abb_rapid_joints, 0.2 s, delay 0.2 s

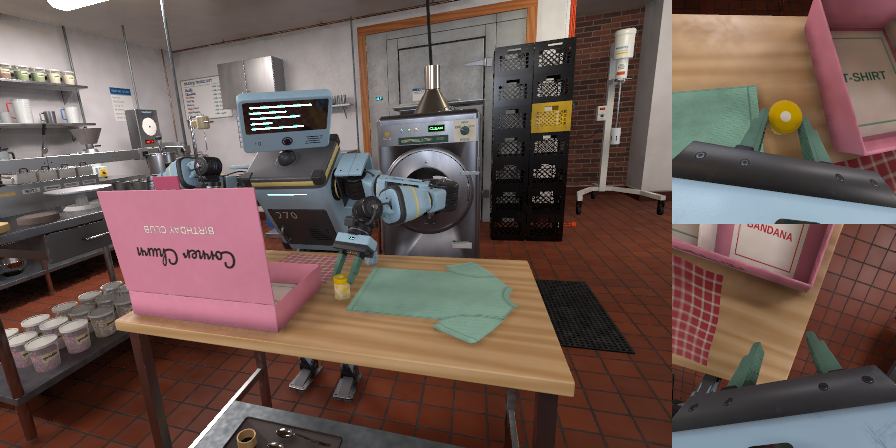R joints 132 48 -73 130 98 -96 52, 421 -162 151, 17 11 -98, 53 -84 0, 60. L joints 96 79 -61 122 65 -56 30, 551 355 55, 62 -18 -77, -30 -95 -1, 41. Torso joints 255. Base. Camera 1428 714 436, -90 -38 -24, -37 93 -7
T_ROB_R: MoveAbsJ [132.2,47.6,-73.1,130.5,97.8,-96.0,51.5], vmax, fine, tool0;
T_ROB_R: g_MoveTo 59.6;
T_ROB_L: MoveAbsJ [95.7,79.1,-61.4,122.0,65.5,-56.0,29.6], vmax, fine, tool0;
T_ROB_L: g_MoveTo 41.3;
Set_torso [254.8];
Set_base [0.0,0.0,0.0];

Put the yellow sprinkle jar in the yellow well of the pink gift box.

T_ROB_L: MoveAbsJ [97.9,78.7,-59.6,122.6,67.9,-59.4,29.3], vmax, fine, tool0;
T_ROB_L: g_MoveTo 32.0;
